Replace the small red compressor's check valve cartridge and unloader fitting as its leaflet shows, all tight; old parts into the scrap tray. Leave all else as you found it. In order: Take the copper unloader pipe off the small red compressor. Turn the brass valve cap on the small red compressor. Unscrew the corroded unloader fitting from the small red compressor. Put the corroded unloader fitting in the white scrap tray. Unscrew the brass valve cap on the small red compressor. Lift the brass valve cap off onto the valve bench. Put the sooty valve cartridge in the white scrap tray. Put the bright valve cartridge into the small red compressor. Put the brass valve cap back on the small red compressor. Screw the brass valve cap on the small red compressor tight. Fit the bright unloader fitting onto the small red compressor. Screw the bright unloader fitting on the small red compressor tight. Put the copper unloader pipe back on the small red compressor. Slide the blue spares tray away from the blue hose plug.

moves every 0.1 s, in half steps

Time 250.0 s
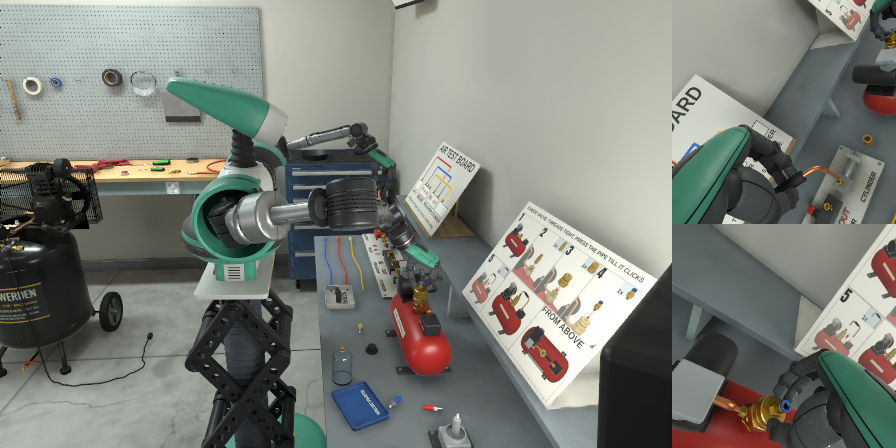C521 R563643506499600499600501502023t515528624i524567626m506566625r490540566l479539560e509561433 L543608616500600500410500544008t515465624i524442625m506442625r490457556l478458551e444581650

R499500498503394501500t500504500i500494500m500495500e463498442
R502498499503412501500
R504498500504426500500t500504500i500494500m500495500
R505498502504434500500t500504500i500494500m500495500
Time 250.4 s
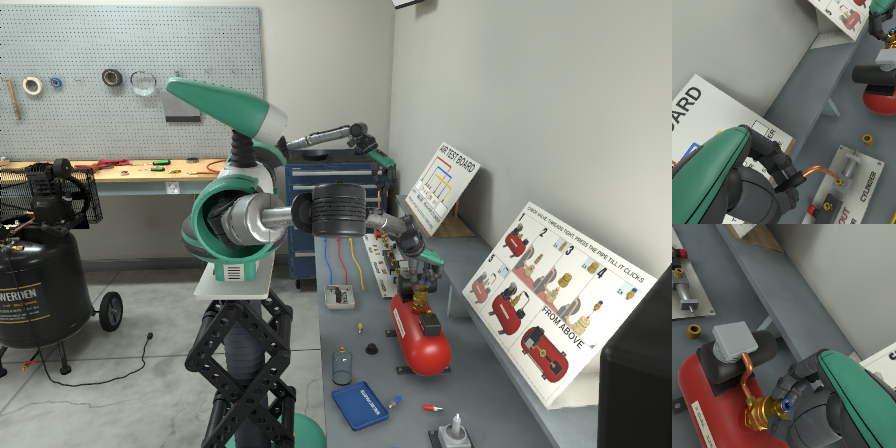C521 R562643506500600499578501563015t515531624i524561626m506561625r490540566l479539560e504561425 L543608616500600500410500544008t515465624i524442625m506442625r490457556l478458551e444581650

R504498500504456500500t500504500i500494500m500495500
R504498498502480499500t500499500i500493500m500498500
Rt499503499i499497499
Rt500509498i498495498m500497498r500500499l500501499
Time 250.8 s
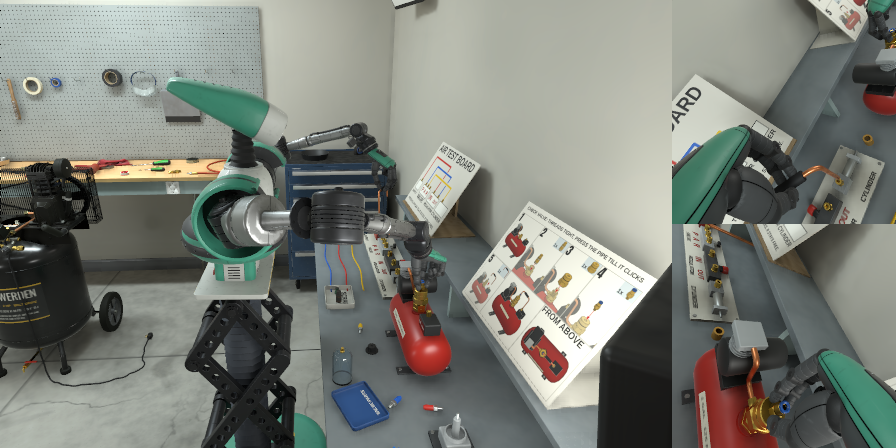C521 R563643507500600500563500577012t516531625i525557627m506558626r490540566l479539560e504564423 L543608616500600500410500544008t515465624i524442625m506442625r490457556l478458551e444581650

Rt501514496i498494497m500495497r500500497l500500497
R499500498500510500500t501512497m500496498l501500497e498504496
R499500498499536503500r500500497l501500497e502518495
R500500500499558503500t501510497r500500497l501501497e504528494
